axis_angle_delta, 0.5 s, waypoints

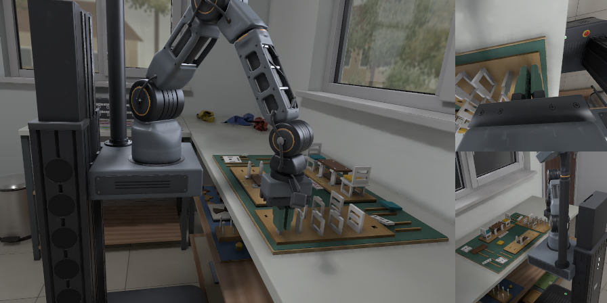R 323 -317 51, 0 0 -100, -100 0 0, 5. Base. Camera 49 -905 372, 23 94 -26, 97 -22 6

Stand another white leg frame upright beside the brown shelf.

position: 0.4 3.5 2.4; rotation: -0.77 -0.63 0.10 0.1; gripper: 0.0
base: 0.0 0.0 0.0
